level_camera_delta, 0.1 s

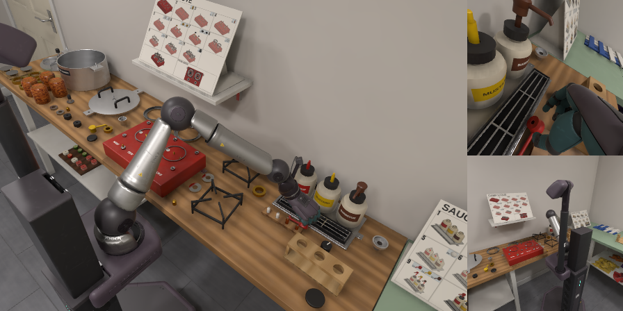R 296 880 710, 12 98 17, 82 0 -57, 24, tips 15 19 124, 15 74 126, 6 43 74, -10 40 66, -21 39 60. Base. Camera 942, 3 65 76, 100 -5 0

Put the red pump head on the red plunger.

R501504501500500500501t500500500i500500500m500500500r500500500l501500500
